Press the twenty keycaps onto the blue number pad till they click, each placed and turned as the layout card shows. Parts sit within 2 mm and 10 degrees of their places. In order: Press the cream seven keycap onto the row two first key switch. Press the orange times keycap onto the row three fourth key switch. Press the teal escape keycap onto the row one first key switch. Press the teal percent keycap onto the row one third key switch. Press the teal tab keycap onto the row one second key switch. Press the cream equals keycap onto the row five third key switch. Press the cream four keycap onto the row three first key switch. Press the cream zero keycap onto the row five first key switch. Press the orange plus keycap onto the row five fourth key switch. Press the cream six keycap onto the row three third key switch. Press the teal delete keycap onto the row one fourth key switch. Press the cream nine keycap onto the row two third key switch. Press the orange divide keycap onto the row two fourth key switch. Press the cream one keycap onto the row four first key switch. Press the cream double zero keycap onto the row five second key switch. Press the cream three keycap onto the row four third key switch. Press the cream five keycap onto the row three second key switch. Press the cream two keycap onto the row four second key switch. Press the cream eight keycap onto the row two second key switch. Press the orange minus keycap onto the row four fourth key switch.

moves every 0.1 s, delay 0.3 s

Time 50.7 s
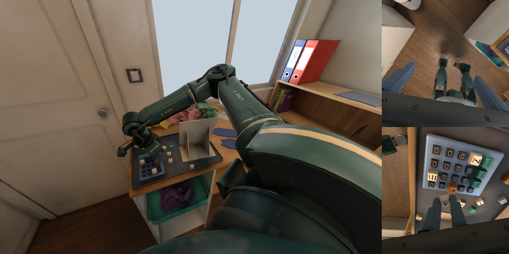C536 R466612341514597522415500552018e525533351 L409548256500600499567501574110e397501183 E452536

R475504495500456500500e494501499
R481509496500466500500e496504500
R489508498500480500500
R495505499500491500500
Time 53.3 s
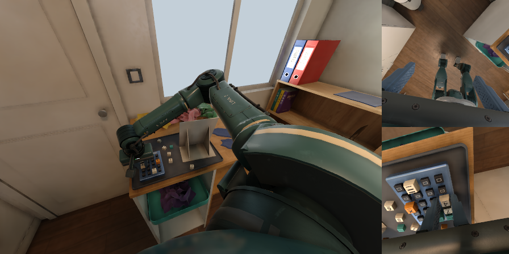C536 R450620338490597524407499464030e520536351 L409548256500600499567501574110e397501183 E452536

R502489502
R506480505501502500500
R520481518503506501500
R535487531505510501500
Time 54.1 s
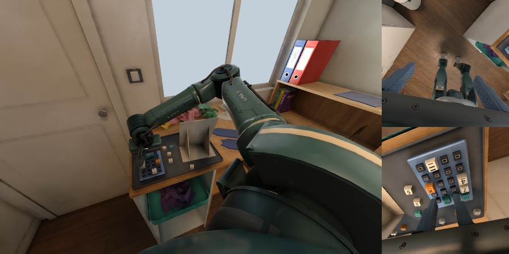C536 R466612352492594532403500478030e535533352 L409548256500600499567501574110e397501183 E452536

R514507513
R506504506501501500500
hold
hold
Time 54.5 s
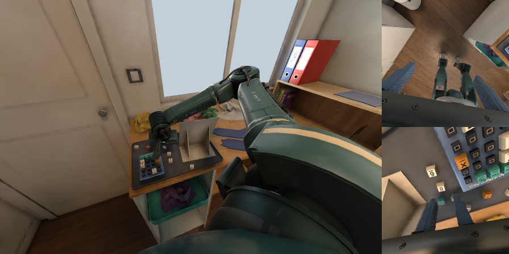C536 R475615361495593537401500487030e546534352 L409548256500600499567501574110e397501183 E452536

hold
R500511499500500500494
R500522499e496516502
R500525500
R500520501
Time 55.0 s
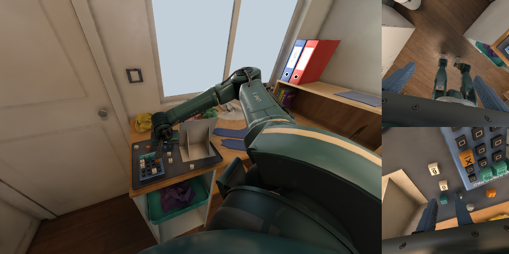C536 R475615361495593537401500487029e546535352 L409548256500600499567501574110e397501183 E452536

R500512500
hold
R500501500
R500500500500500500491
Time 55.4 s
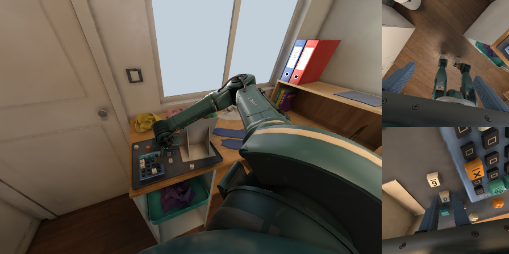C536 R475625361495593537401500487024e544541353 L409548256500600499567501574110e397501183 E452536

hold
hold
hold
hold
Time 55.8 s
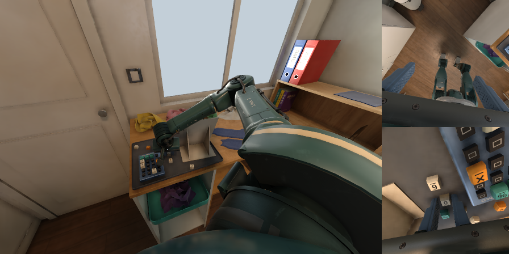C536 R475625361495593537401500487018e544541353 L409548256500600499567501574110e397501183 E452536

hold
R499486500500501500500
R499472499500504501500
R497467494500517501500
R495473489500532500500
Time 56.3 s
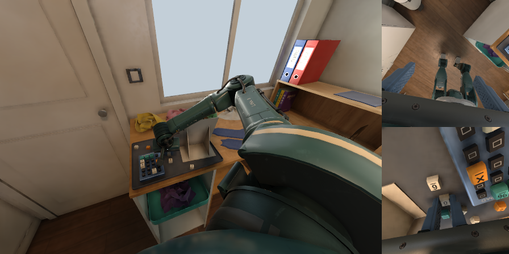C536 R475621361495593537401500488018e545540353 L409548256500600499567501574110e397501183 E452536

R491484485500544499500
R490494482500551499500e456498499
R490500480500553500500e459502497
R490500479500554500500e462503495
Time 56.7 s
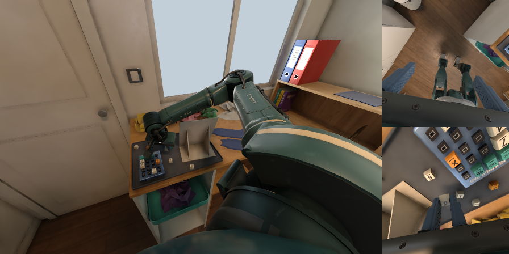C536 R473612357510593536404499529018e537536353 L409548256500600499567501574110e397501183 E452536

R489500478500553500500
R487500478501553500500
R487501478501553500500
R486500478500553500500
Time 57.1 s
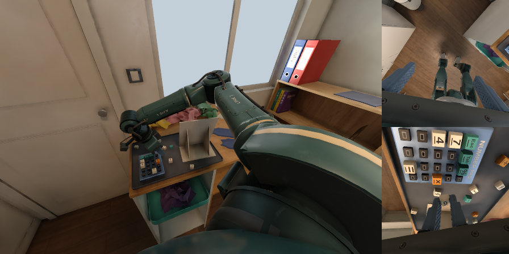C536 R469612348533593518452500588018e521537351 L409548256500600499567501574110e397501183 E452536

R485500478500553501500
R484501478500553501500e499503500
R484500479500553500500e503501501
R483501480500551500500
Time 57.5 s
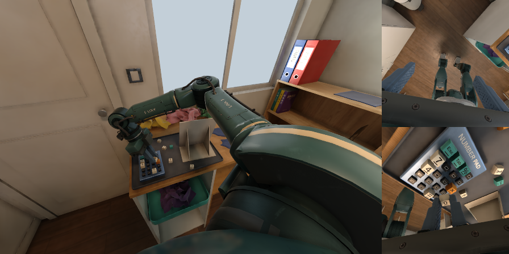C536 R463612338536593489529500596018e516541350 L409548256500600499567501574110e397501183 E452536

R485505484500543500500
R489509488500533500500
R494508493500519500500
R497504498500509500500
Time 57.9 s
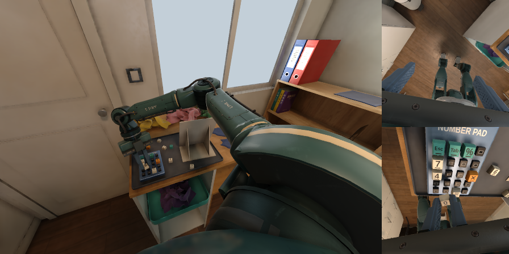C536 R456612330520593468585500553018e518542351 L409547256500600499567501574110e397501183 E452536

hold
hold
R500500500
hold
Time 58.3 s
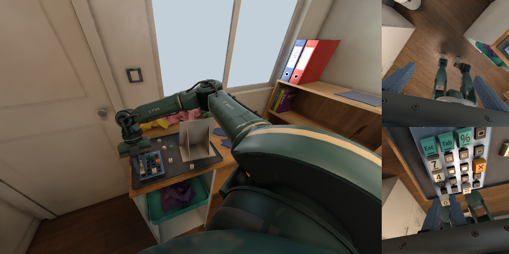C536 R454614328514592465593500536018e519544351 L409547256500600499567501574110e398501183 E452536

R500501500
R500504499
R500507499
R500507499
R500506500
R500505501
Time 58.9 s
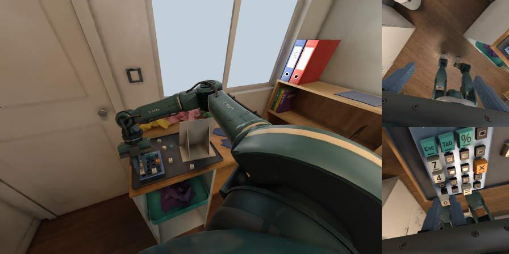C536 R454616328514592465593500536018e519544351 L409547256500600499567501574110e397501183 E452536

R500504501500500501493
R500504500
R500504500500501500493
R500505500
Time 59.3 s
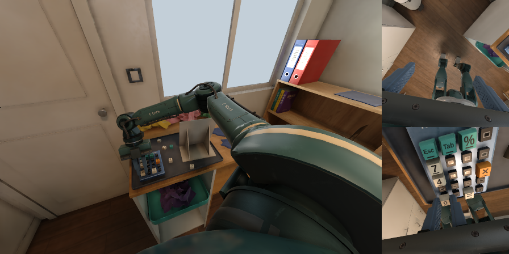C536 R454618328514593465593500537018e519545351 L409547256500600499567501574110e398501183 E452536

R500505500500500500500
hold
hold
hold
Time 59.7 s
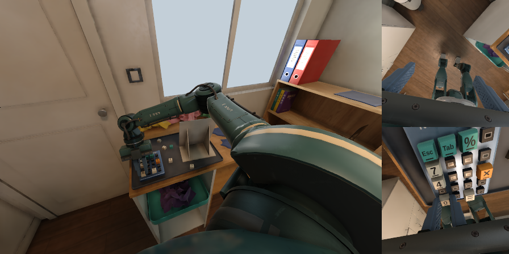C536 R454619328513592464593500536017e518546351 L409547256500600499567501574110e397501183 E452536

R500502500
R500501500500500500515
R500500500500500500513
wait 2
R500499500
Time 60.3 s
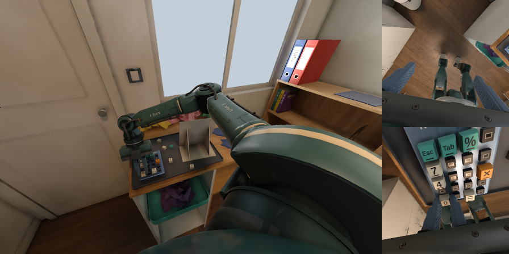C536 R454619328513592464593500536026e519546351 L409547256500600499567501574110e398501183 E452536

R500490500
R501481502501501500500
R504481515504504502500
R509488530508508503500
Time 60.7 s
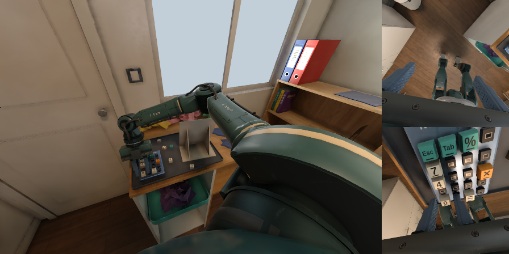C536 R454619328514592464593500536030e519545351 L409547256500600499567501574110e398501183 E452536

R514495547512513503500
R519498559516517503500
R522500563516516503500
R525500562515512502500e526493501
